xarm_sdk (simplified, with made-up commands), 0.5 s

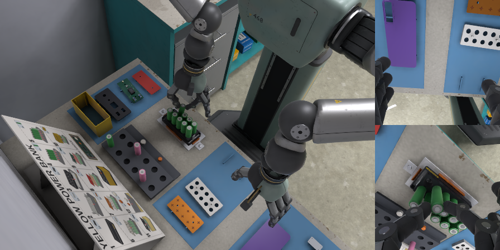R 405 -71 91, 19 1 -98, -69 71 -12, 13, tips 0 -16 145, 23 78 145, 0 14 146, -23 78 145. L 490 278 156, 0 0 -100, -1 -100 0, 123, tips 0 71 145, 23 -69 147, 0 -69 147, -23 -69 147. Base. Camera 853 336 968, -40 -34 -85, -72 69 6
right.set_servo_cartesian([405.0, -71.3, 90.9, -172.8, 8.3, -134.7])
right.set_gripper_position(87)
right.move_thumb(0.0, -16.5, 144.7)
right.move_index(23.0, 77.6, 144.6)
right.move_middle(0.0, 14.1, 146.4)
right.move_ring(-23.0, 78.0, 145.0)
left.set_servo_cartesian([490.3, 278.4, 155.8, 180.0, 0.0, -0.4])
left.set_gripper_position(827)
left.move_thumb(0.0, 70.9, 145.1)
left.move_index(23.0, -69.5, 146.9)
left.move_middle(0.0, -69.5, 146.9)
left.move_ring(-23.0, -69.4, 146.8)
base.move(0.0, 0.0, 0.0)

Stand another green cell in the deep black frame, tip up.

right.set_servo_cartesian([413.4, -71.5, 89.4, -178.5, 3.1, -135.4])
right.set_gripper_position(3)
right.move_thumb(0.0, -6.0, 140.8)
right.move_index(23.0, 77.7, 144.5)
right.move_middle(0.0, -1.9, 140.2)
right.move_ring(-23.0, 77.6, 145.2)
left.set_servo_cartesian([490.6, 278.3, 155.8, 180.0, 0.0, -0.4])
left.set_gripper_position(824)
left.move_thumb(0.0, 70.7, 145.2)
